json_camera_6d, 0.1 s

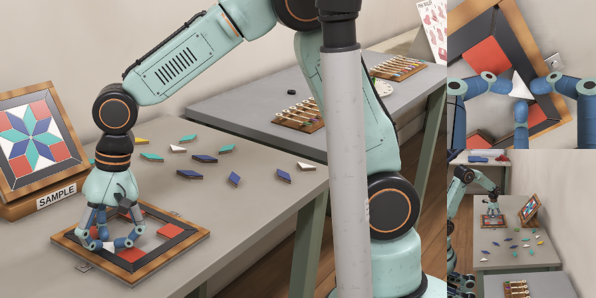R -207 169 1013, -13 95 30, -99 -15 6, 25, tips 0 -20 133, 18 10 133, -18 10 133. Base. Camera 597, 5 -91 -40
{"arm": {"position": [-0.207, 0.169, 1.013], "rotation": [-0.098, 0.286, -0.953, -0.987, -0.151, 0.056], "gripper": 0.025, "thumb": [0.000, -0.020, 0.133], "index": [0.018, 0.010, 0.133], "middle": [-0.018, 0.010, 0.133]}, "base": [0.000, 0.000, 0.000]}

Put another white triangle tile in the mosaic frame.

{"arm": {"position": [-0.207, 0.166, 1.012], "rotation": [-0.098, 0.287, -0.953, -0.987, -0.151, 0.056], "gripper": 0.028, "thumb": [0.000, -0.023, 0.133], "index": [0.020, 0.012, 0.133], "middle": [-0.020, 0.012, 0.133]}, "base": [0.000, 0.000, 0.000]}
